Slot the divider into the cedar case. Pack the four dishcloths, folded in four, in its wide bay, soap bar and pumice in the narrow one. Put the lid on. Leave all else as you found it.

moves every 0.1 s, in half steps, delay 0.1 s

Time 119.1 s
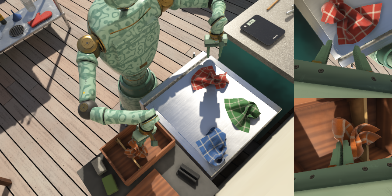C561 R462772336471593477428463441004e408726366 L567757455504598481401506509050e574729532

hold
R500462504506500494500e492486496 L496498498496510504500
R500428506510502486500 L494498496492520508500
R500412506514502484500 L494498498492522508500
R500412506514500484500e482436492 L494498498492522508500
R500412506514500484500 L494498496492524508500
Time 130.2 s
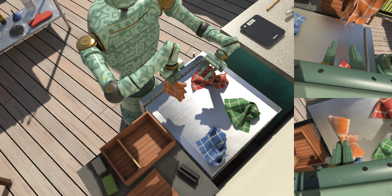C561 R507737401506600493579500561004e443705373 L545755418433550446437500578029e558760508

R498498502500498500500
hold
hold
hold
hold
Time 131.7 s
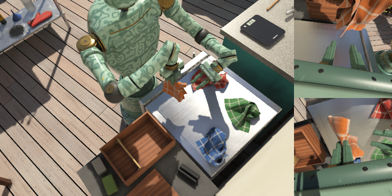C561 R507737402506600493579500562004e443705373 L534757406423550460454500589032e555758493

L459504463500518498500
L474502477500510500500
R500500500
hold
hold
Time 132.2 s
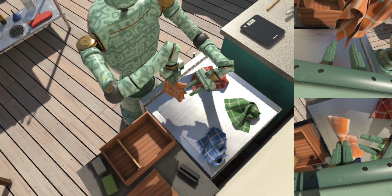C561 R507737401506600493579500562004e443705373 L527758400419550468464500593032e552755482

hold
hold
hold
hold
hold
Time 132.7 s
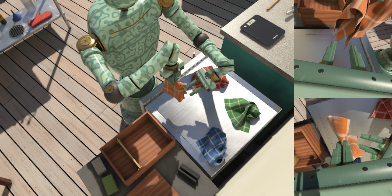C561 R507737401506600493579500562004e443705373 L527758400419550468463500593032e552755482

hold
hold
hold
hold
hold
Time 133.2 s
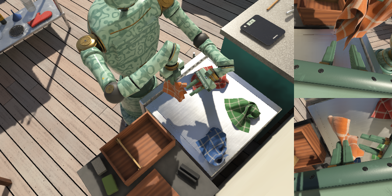C561 R507737401506600493579500562004e443705373 L527758400419550468463500593032e552755483

hold
L494508502
L486516502500500500497
L484520502
L484520502
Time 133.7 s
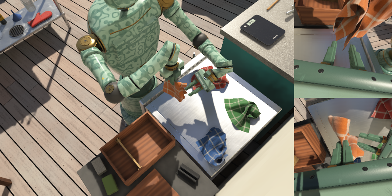C561 R507737401506600493579500562004e443705373 L525760400419550468463500593029e551756483

L484518500
L484514496500500500497
L484514494
L484514496
L490508498
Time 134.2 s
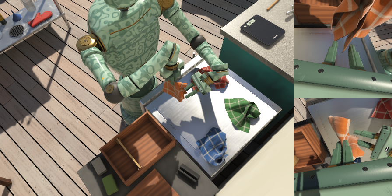C561 R507737401506600493579500562004e443705373 L521765399419550468463500593026e548760483

hold
hold
hold
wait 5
L496496500
L494492498500500500497
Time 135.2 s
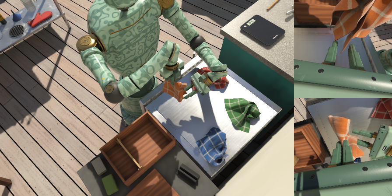C561 R507737401506600493579500562004e443705373 L520765399419550468463500593026e547760483

L494490498
L496490500
L498492500
L498496500
hold
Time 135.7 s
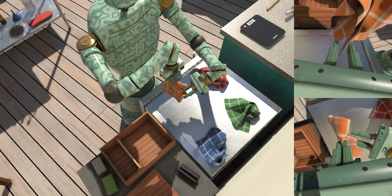C561 R507737401506600493579500562004e443705373 L520764399419550468463500593023e548760483

L498500502500500500477
hold
hold
L500498500
hold
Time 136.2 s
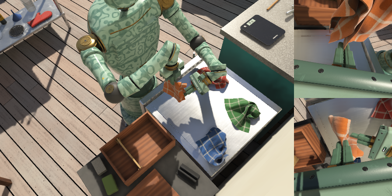C561 R507737401506600493579500562004e443705373 L519764399419550468463500593002e547760483

hold
hold
hold
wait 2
R496496500500500500516 L504494502498502500500
R494494498500500500537 L508490504
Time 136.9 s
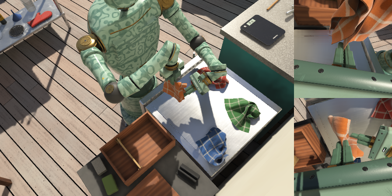C561 R507737401506600493579500562004e443705373 L519763399419550468463500593002e548760482

R494494498 L510488506
R492494496500502500500 L510486506500500498500
R486492488504512496500 L510478506
R478492480510522492500 L508472506500496500500
R474492479512526490500 L508470506500494500500e508496506
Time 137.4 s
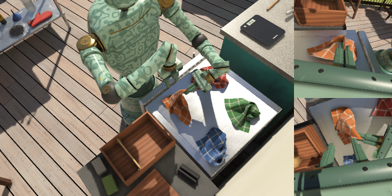C561 R505736399507600495582497557041e441704372 L522759400420550468463501593002e550758483

R474492479514526490500 L508470508500494500500e508496504
R474492479514526490500 L508468508500496500500
R474492477512526490500 L508468508500496500500
R474492477512526492500 L508470508500494500500
R474492477514526492500 L508470508500494500500
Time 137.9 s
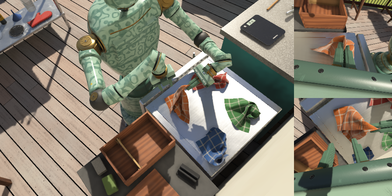C561 R497734393517598504592483534041e427707367 L525751402422551464459501591002e553755484

R474492477514528490500 L510468508500494502500
R476492476514528490500 L510468508500494502500
R482498480516526492500 L506464506500496500500
R486504484520524494500 L502460502500496500500
R488508484522522494500 L500456502500496500500
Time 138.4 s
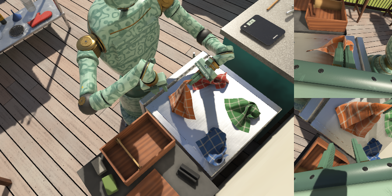C561 R492733387528595512596472507041e414710364 L527742403423550460454500589002e557752486

R490508482524522494500 L500456502500494500500
R490506482524524494500 L500456502
R490506482522524494500 L500458502498496500500e506484492
R490506482522524494500e468528505 L500458502498496500500e506484492
R490508484522524494500 L502456502500494500500e510480494
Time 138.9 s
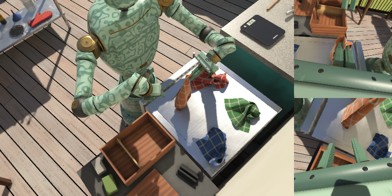C561 R489735382537589525592467480041e404716364 L527731403425550457450501587002e560747485

R490508482522524494500 L502456502500494500500
R490506482522522494500 L500456502500496500500
R490504482522522494500 L500456502500496500500
R490506482524522494500 L500456502500494500500
R492510484526520496500 L498458502
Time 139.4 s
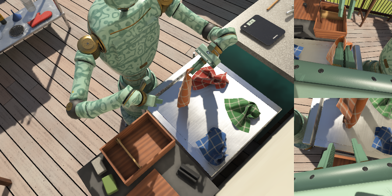C561 R486737377549581533583469453041e395723365 L528719404427550454446501584002e563740483

R496514488526516496497 L496460500500494502500
R498514488528514495500 L496460498500494502500
R498514490528512495500 L496460498500494500500
R498512488528512495500 L496460498500494500500
R498512488528514495500 L496460498498494500500
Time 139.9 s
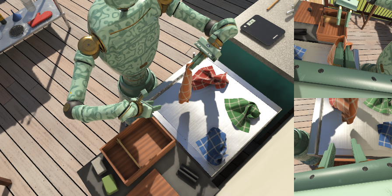C561 R485740374557568545574480436038e389728368 L527709403429550450442500582002e565733482

R498512488528514497500 L496460498498494500500e500478488
R498512488528514497497 L496460498500494500500e500476488
R500514488528512495500 L496460498500494500500e502472490
R500512488526512496500 L494462498500494500500e502474492
R500506492516508498500 L496476500
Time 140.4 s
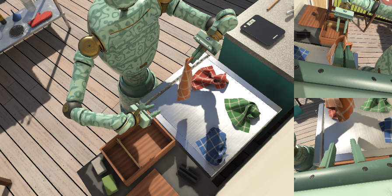C561 R485744370566553554565497424035e386733370 L526698403432550446438500578002e566726479

hold
hold
hold
hold
hold
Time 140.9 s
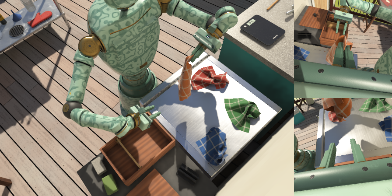C561 R485745369567550554563500422035e385734371 L526696402433550445437500578002e566724479

hold
hold
hold
hold
hold
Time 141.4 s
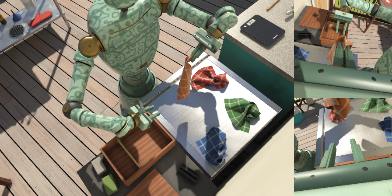C561 R485745369567550554563500422035e385734371 L526696402433550445437500578002e566724479

hold
hold
hold
hold
hold
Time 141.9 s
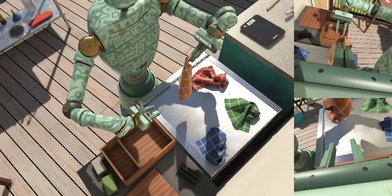C561 R485745369567550554563500422035e385734371 L526696402433550445437500578002e566724479

hold
hold
hold
hold
hold
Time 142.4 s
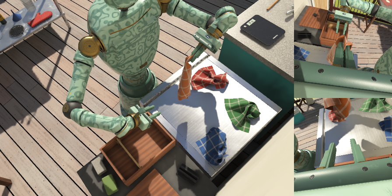C561 R485745369567550554563500422035e385734371 L526696402433550445437500578002e566724479

hold
hold
hold
hold
R506494508500490500503 L494498506500510500500
R514488516500478500505 L490498510500520500500
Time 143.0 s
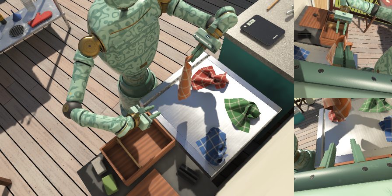C561 R485745369567550554563500422035e385734371 L526696402433550445437500578002e566724479

R520484520502474498500 L490498512500522500500
R520484520502474498500 L490498514500522500500
R518484520500474500500 L488498514500524500500
R518484520500476500504 L488498514500524500500
R518484520502476500500 L488500514500524500500
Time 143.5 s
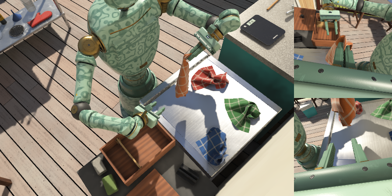C561 R490741374554549568579500438040e398733368 L523696405423550460454500589002e565722476

R516486518502476500500 L488500512500522500500
R510490512500484500500e540508503 L492498508500514500500
Re530534511
Re524544518
Re526542519
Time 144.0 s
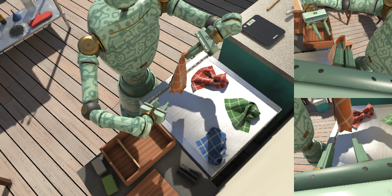C561 R493738377542549577587500452044e410734368 L521696408418550472468500595002e564719474

R500498500e530540519
Re532538521
R500498502e532534521
R502496506500494500503e532516515 L498498504500506500500
R512492512500486498500e530490501 L494500510500516500500
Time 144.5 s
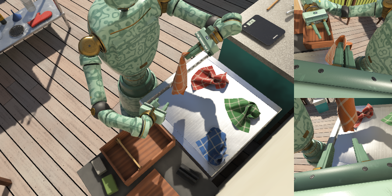C561 R493738377542549576587500451044e418744373 L521696408418550472467500595002e564719474

R516492512500486498500e520478494 L488500512500520500500e490496484
R508496508e508486496 L488502508498516500500e488502484
Re500496498 Le494502492
R498498502 L498498502500502500500
hold
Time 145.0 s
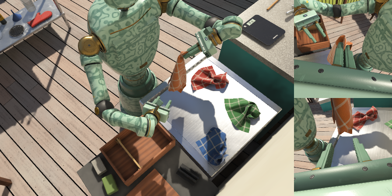C561 R495737378537548580591500458047e422742373 L519696409415550481479501598002e562719472

hold
hold
hold
L498500502
hold
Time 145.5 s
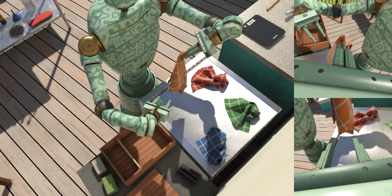C561 R495737379537548579591500458047e422742373 L519696409415550482479500598002e562719472

hold
hold
hold
hold
hold
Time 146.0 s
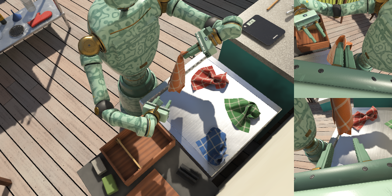C561 R495737379537548579591500458047e422742373 L519696409415550482479500598002e562719472

hold
hold
hold
hold
hold
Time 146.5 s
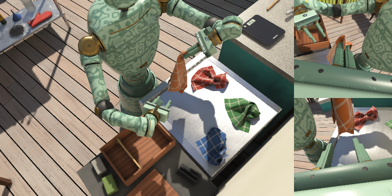C561 R495737379537548579591500458047e422742373 L519696409415550482479500598002e562719472

hold
hold
hold
hold
hold
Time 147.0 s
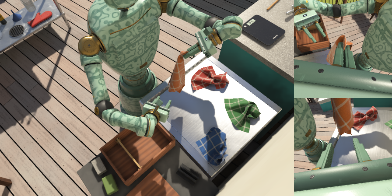C561 R495737379537548579591500458047e422742373 L519696409415550482479500598002e562719472

hold
hold
hold
hold
hold
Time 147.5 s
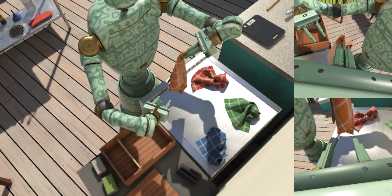C561 R495737379537548579591500458047e422742373 L519696409415550482479500598002e562719472

hold
hold
hold
hold
hold
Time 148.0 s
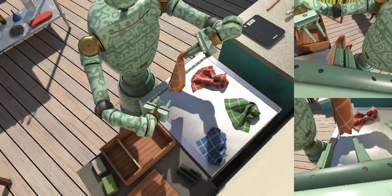C561 R495737379537548579591500458047e422742373 L519696409415550482479500598002e562719472

hold
hold
hold
hold
hold
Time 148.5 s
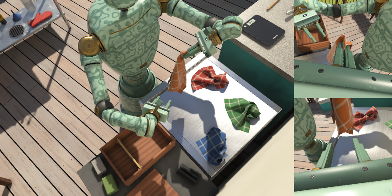C561 R495737379537548579591500458047e422742373 L519696409415550482479500598002e562719472

hold
hold
hold
hold
hold
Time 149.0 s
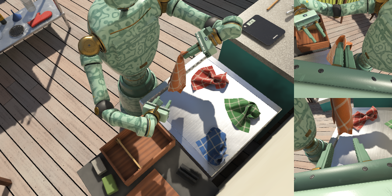C561 R495737379537548579591500458047e422742373 L519696409415550482479500598002e562719472

hold
hold
hold
R498502500498504500504 L502504500502496488500
R496504496498508500500 L506508498504490476500
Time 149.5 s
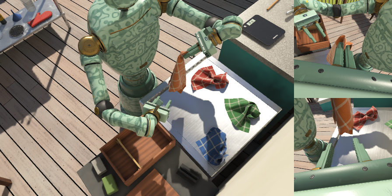C561 R495737378537548579591500458047e422742373 L519697409416551481479500598002e562719472

R494504496500510500500 L508510498505488472500
R494504496500510500500 L508510500505488472500
R494506496498510502500 L510512500503486472500
R494506496498510502500 L510510500503486472500
R494504496500510500500 L510510500505488472500
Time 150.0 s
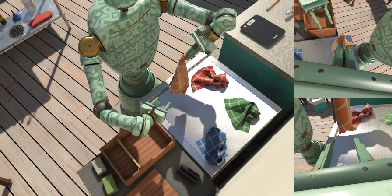C561 R494739377544550575586500450051e419745374 L522700409434571475468503595002e564712473

R494504496500510500500 L510510500505488472500
R494504496500510500500 L510508500503488472500
R494504496498510502500 L510508500503488472500
R496506496498510502500 L510508500505488472500
R496504496498510500500 L510508500505486470500e494472496
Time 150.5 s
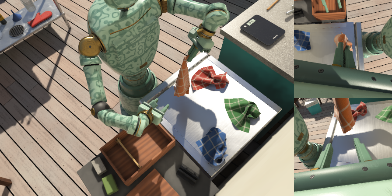C561 R493740376550550570581500442051e415748375 L525703408458586473459508591002e565704475

R494506496500510500500 L510508500503486470500
R494504496500510500500 L510508500503488472500
R494506496500510502500 L512506500505488472500
R494504496498510502500 L512506500505488472500
R494504496498510500500 L510506502503488472500e494452508
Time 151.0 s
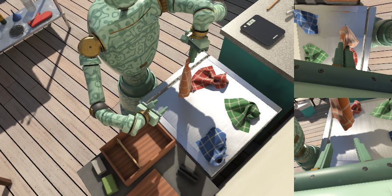C561 R491742375556551565575500434051e412751377 L528705408485595474451516586002e563695474

R494504496500510500500 L510504504503488472500e492456506
R496504496500510500500 L512504502503486472500e488464498
R494504496498510500500 L510504502505486472500e484464496
R494506496498510502500 L510506502505486472500e482458498
R494504496498510502500 L512502502503488472500e480454500
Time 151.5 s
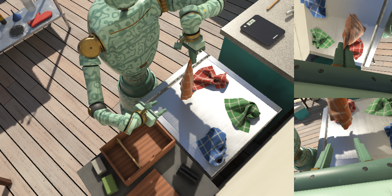C561 R490743373562552558569500427051e409754378 L531707408514597478446526581002e561685474

R494506496500510500500 L512502502503488472500
R494504496500510500500 L510502502504488474500
L506500502502492484500
hold
R502500502 L500500502500500500500
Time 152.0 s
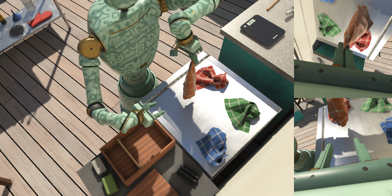C561 R489745372566553554563500422051e406757380 L533707408535592483445534576002e556676474

hold
hold
hold
L498498502
hold
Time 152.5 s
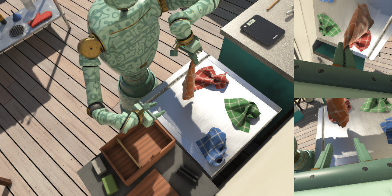C561 R489745372566553554563500423051e406757380 L533707408534592483446534577002e556676473

hold
hold
hold
hold
hold
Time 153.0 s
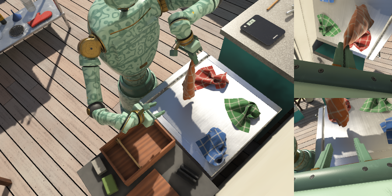C561 R489745372566553554563500423051e406757380 L533707409534592483446534577002e556676473

hold
hold
hold
hold
hold
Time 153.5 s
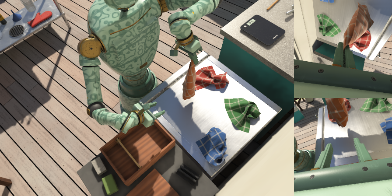C561 R489745372566553554563500423051e406757380 L533707409534592483446534577002e556676473

hold
hold
hold
hold
hold
